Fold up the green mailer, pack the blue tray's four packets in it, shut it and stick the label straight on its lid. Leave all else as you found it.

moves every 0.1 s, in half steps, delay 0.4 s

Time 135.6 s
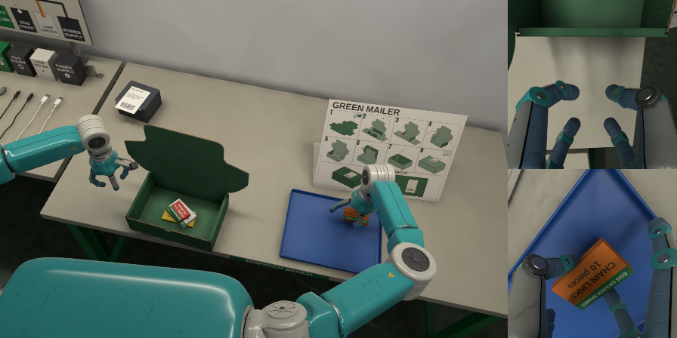C556 R592771396500600500476500403039t500472623i576500622m500525622r424500621e592704325 L410756411500600500549500413043t500528623i528500623m500471624r472500623e350701371

R397470484
R396472485
R396474485
R394478487500506500500
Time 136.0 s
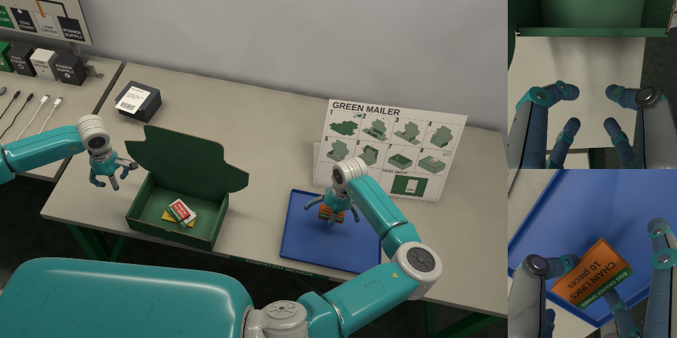C556 R570763393501600500476500403039t500472623i576500622m500525622r424500621e592700325 L410756411500600500549500413043t500528623i528500623m500471624r472500623e350701371

R394480487500510500500
R393482488499514501500
R394484492499518501500
R393488496500520500500
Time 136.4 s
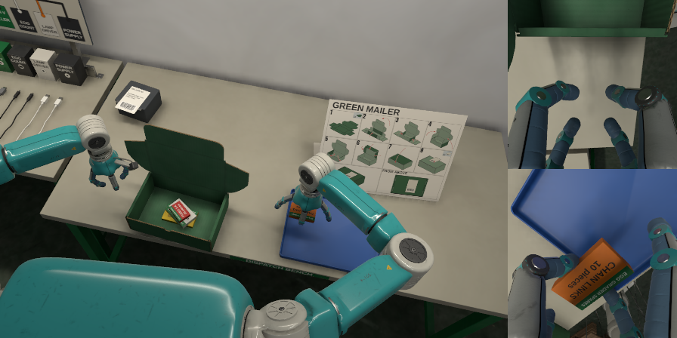C556 R545758390500600500475500403039t500472623i576500622m500525622r424500621e587702334 L410756411500600500549500413043t500528623i528500623m500471624r472500623e350701371

R392490499500522500500
R392492502500522500500
R392496505501520501500
R394500509501518501500
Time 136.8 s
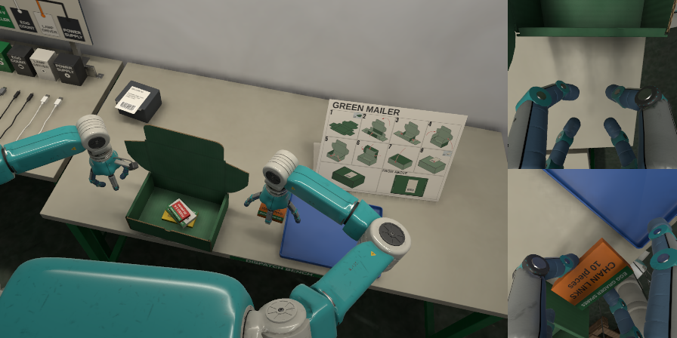C556 R521755388500600499464499407039t500472623i576500622m500525622r424500621e576706346 L410756411500600500549500413043t500528623i528500623m500471624r472500623e350701371

R393504512500516500500
R395510516
R397516519
R402526524
